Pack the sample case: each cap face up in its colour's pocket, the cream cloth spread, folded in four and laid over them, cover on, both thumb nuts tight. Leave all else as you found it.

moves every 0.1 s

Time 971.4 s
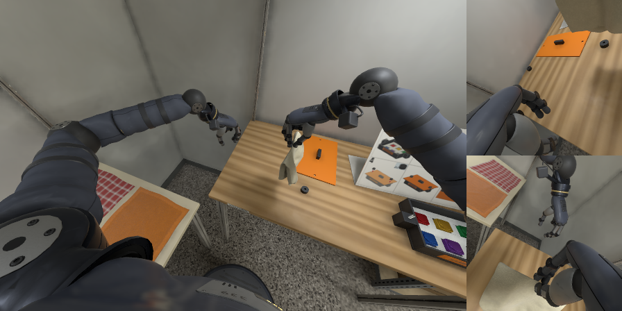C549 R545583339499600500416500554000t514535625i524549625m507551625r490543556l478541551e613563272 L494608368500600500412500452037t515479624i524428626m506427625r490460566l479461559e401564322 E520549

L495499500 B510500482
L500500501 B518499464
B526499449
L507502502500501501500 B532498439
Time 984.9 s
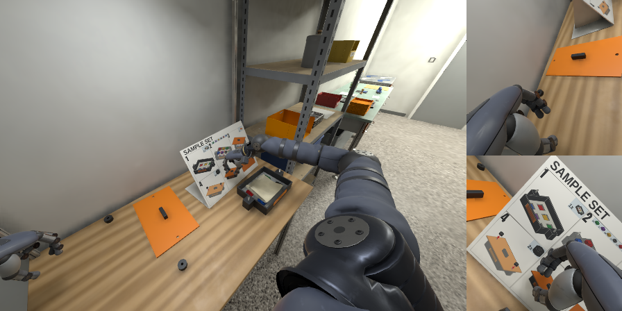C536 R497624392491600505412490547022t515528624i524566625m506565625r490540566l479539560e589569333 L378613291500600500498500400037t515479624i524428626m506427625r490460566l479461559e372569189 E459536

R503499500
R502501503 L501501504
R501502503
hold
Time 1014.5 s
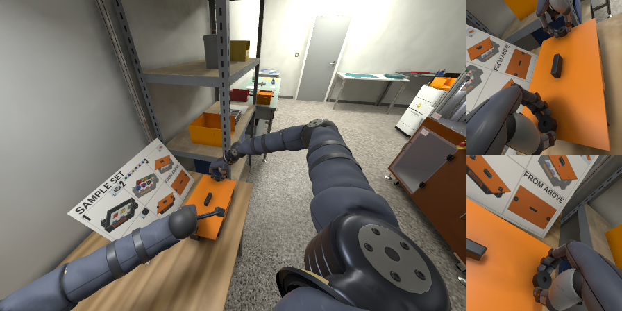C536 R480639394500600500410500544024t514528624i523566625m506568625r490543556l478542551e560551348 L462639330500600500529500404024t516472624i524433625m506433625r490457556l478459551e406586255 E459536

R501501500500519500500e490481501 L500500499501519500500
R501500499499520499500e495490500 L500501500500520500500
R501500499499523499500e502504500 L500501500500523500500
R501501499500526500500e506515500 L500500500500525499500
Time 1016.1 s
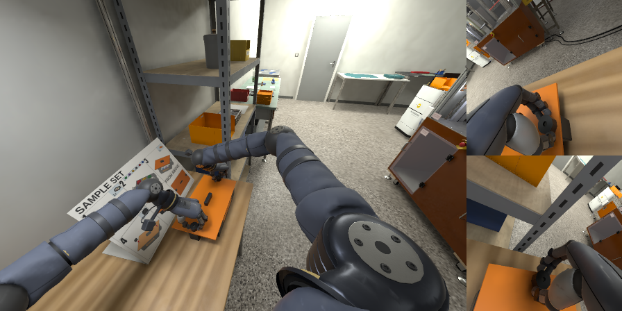C536 R480639395500600501565500576024t516527625i524566625m507567625r490543556l478542551e534559351 L462639329501600500400501497025t514473624i524434625m507433625r490457556l478459551e408579260 E459536

hold
hold
R502500498499494499500t499510497i499495498m499495498 L501500499500494500500t500489498i499504499m500505499
R502500498499486499500t500504499i499498499m500498499e510494501 L501500499500486500500t500495500i500502500m500502500
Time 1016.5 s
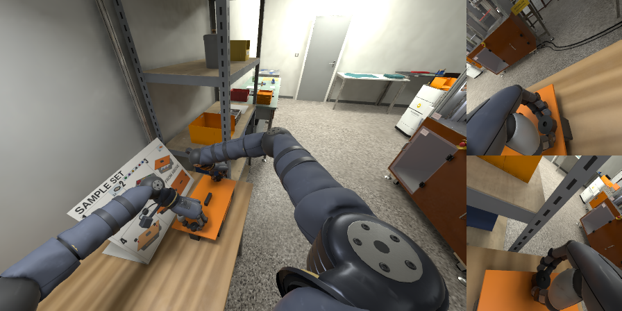C536 R480639395500600500568500574024t517527625i524566625m507567625r490543556l478542551e533559351 L462639329500600500400500500025t514473624i524434625m507433625r490457556l478459551e409579261 E459536

R502500498500473500500t500499500i500501500m500501500 L501500499500473500500t501500500i500499500m500499500e478496486
R502500499500461500500t499498500i500501500m501502500 L501501499500461501500t501502500i500498500m500498500
R501500499499457500500t498497500i500503500m500503500e537491499 L501501499500458500500i500497500m500498500
R500500499499460500500t499497500i500503500m500504500 L501500500500461500500
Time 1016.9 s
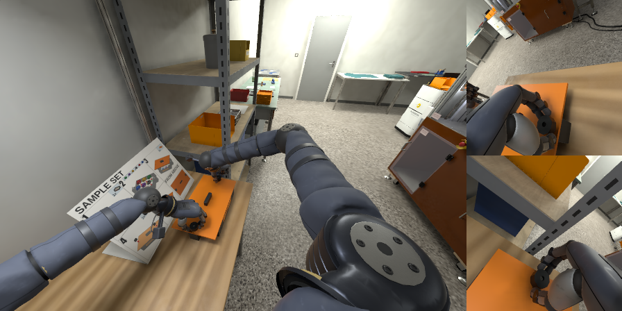C536 R480639395501600500525500597029t517525625i524569625m507569625r490543556l478542551e544556351 L462639329499600500412499452029t514476624i524432625m507431625r490457556l478459551e399576254 E459536

R499500499500462501500m500502500 L500499500500464499500e488492492
R500500499500463501500 L500500499500464499500e493508491
R500499499500464500500t499499500r500499502l500499501 L500500500500464500500
R500499499500464500500r500498504l500499503e521494495 L500499501500463500500e501504499
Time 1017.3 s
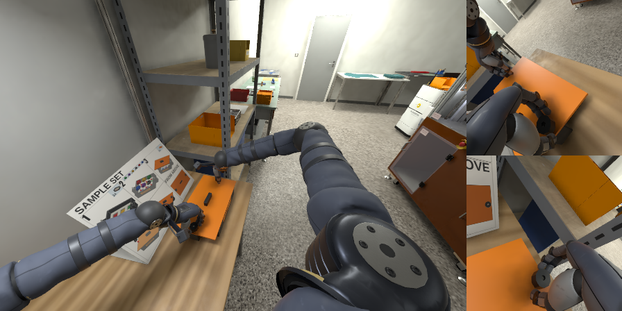C536 R480639394501600500471500596034t517522625i524571625m507572625r490543556l478541551e557555349 L462639329500600500448500414031t514476624i524431625m507430625r490457556l478459551e396576251 E459536

R500500499500467501500r500499504l500499503 L500500501500466500500m500500499e506515500
R500499500500471501500r500500503l500500503e509491497 L499499501500470500500m500501499
R500500500499473500500r500500502 L499500500500472500500
R500500500499473500500m499499500 L500500500501473500500
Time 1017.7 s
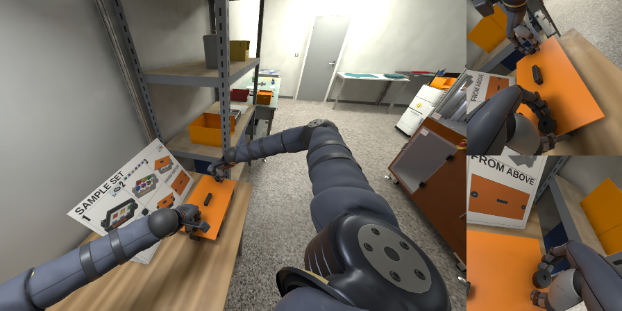C536 R480639394500600499432501573034t516522625i524571625m507572625r490542560l478541555e561552348 L462639329500600500492500400030t514476624i524431625m507430624r490457556l478459551e399582252 E459536

R500500500500475500500r500499501 L501500500500475500500t500501500i500499500m500499500r500502502l500501501
R500499500501476500500l501499501e505510499 L500500501500476501500
R500499500501476500500e509521498 L500500500500477501500r500501502l500500502e509505506
R501500499500476500500r500500502 L500500500500477500500r500500502l501502502
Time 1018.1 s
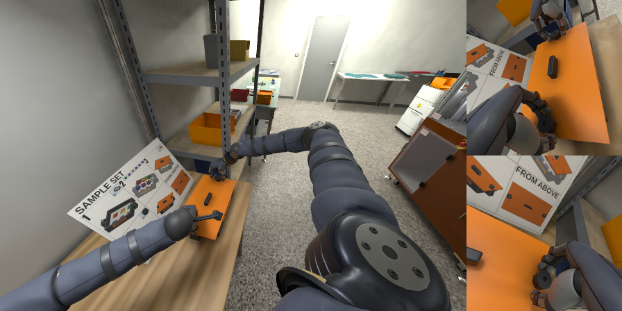C536 R480639394501600500411501545034t516522625i524571625m506571625r490541561l478540556e562555348 L462639330500600500528500404032t514477624i524430625m507429624r490459558l478459553e405586255 E459536

R501500500500475500500l500500502e504526497 L500500500499475500500t501501500i500499500r500500502l501501505
R500500500500469500500t499500500r500500502e497531498 L500500500499470500500m500500501r500500504
R500500500500464500500r500500502e488532499 L500500500500465501500r500500504l500500503
R499499499500468501500t499506500i500496500r500499503l501499502 L501500500500469501500t500496500i500504500m500504500r500501505l500500503
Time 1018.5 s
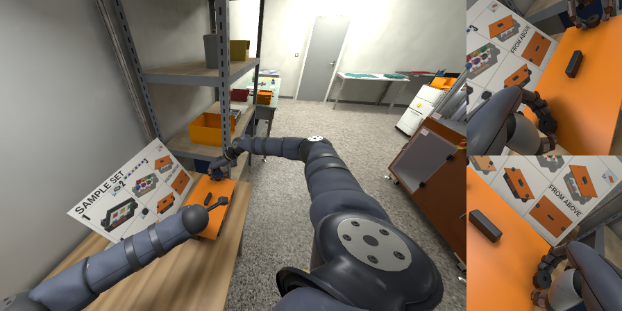C536 R480639394501600500400501502034t515522625i524571625m506571625r490541564l478540558e561567347 L462638330500600500566500425033t515477624i524429625m507429625r490459562l479461557e415589260 E459536

R500500499500482501500 L501500500500482500500m500505500r500501504
R499499500500500500500t500506500i500496500 L499500500500500500500m500505500
R499499500500519499500t500501499i500501500 L499500499500520500500t500501500m499500500
R500499499501531499500t501505498i499499499m500498499r500500499e519484497 L500500498500532500500t500496499i499501500m499502499r500500499e473490489
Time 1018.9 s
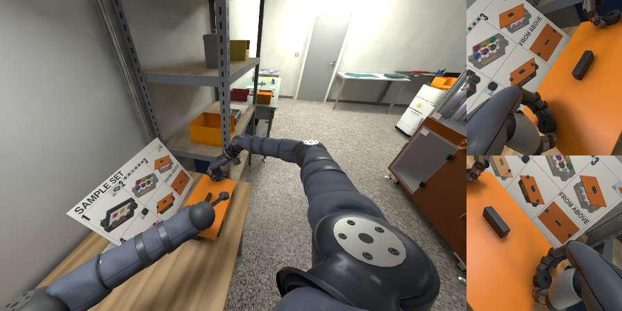C536 R480639394501600499400501499028t515527625i524568625m506571625r490540566l479539559e560569347 L462639330500600500569500427028t515475624i524432625m507432626r490460566l479461559e416590260 E459536

R500499499501534500500t501506498i499498499m500497499r500500497l500500498 L501500499500535500500t501490498i499504499m500504498r500500497l500500497
R500499500500532501500t501507499i499497500m500496499 L501500499500532500500t501486497i499506499m500507498l501500497
R500500500500530501500t501507499i500496500m500495499r500500497l501500497 L500499500500529500500t501488498r500500497
R500500500500528500500t501508498r500500497 L501499500500528499500t500488497i499507498m500508497r500500497l501499498e480489490
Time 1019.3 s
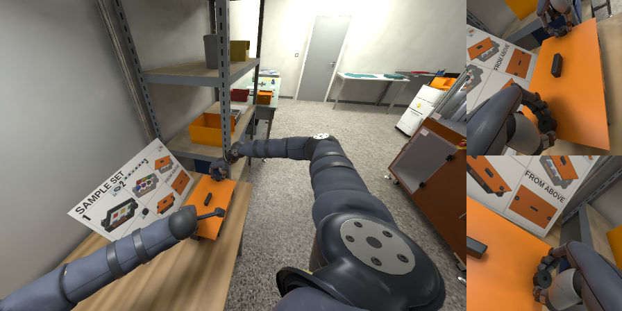C536 R480639394500600500410500545025t515529624i524568625m506570625r490540563l479539557e566562346 L462639330499600500527500404025t516472624i524433625m506433625r490460563l479461557e405586255 E459536

R500500499500529500500t501509498i499495499m500494499r500500497l501501497e503501499 L501500500500529499500l501500498
R500500500500532500500r500500497e502512498 L501500500500532499500m500507498r500500497l500500498
R500500500500535500500t501510498i499494499m500493498r500500497l500500498 L501499499500534500500t501488497i499506499r500500497l500500498
R501500501500536500500t502511497i499494498r500501497l500500498 L501500499500535500500e488479497
